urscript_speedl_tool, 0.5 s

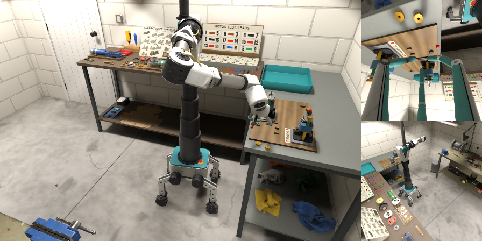R 418 686 1047, 38 74 55, -49 -34 80, 37, tips 0 -25 200, 21 12 200, -21 13 199. Base. Camera 1658, -1 54 84, 100 2 0

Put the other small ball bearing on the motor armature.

speedl(in_tool([0.000, 0.000, 0.000, 0.00, 0.00, 0.00]), a=5)
rq_move(202)
set_thumb([0.000, 0.000, 0.000])
set_index([0.000, 0.000, 0.000])
set_middle([0.000, 0.000, 0.000])
set_base([-0.007, -0.045, -0.433])
